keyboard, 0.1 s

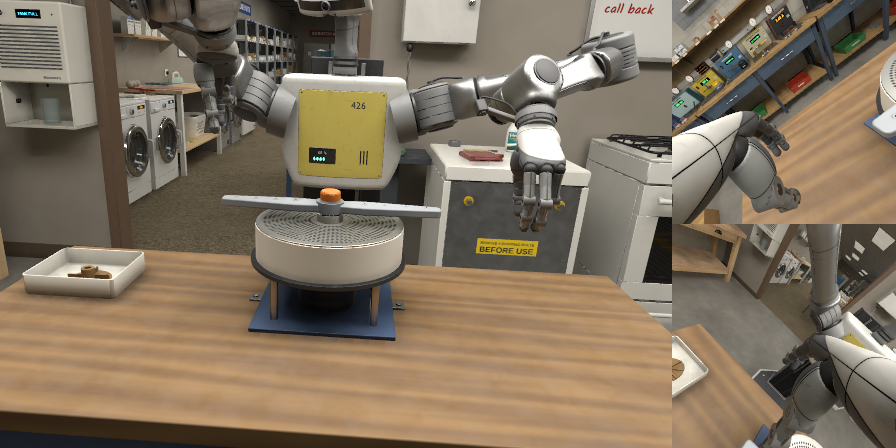R -214 111 901, 2 100 0, -15 1 99, 104, tips 9 -10 133, 26 112 135, 7 113 136, -11 43 71. L 316 229 784, 0 100 0, 6 0 100, 58, tips 13 -14 134, 25 -88 136, 7 -88 136, -11 -43 71. Base. Camera 1245, 1 31 95, 100 -4 0

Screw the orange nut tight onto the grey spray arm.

R> a5 w2 q1 x1 L> x1
